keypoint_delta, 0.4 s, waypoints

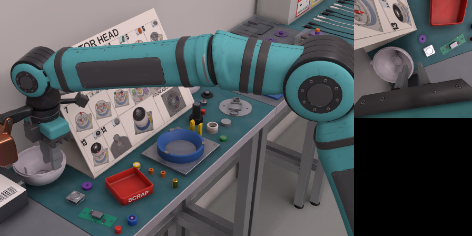R -275 718 924, 0 100 0, 70 0 -72, 24. Camera 803, 0 55 84, 100 -1 0

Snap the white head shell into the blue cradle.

R498529501500500501499500500
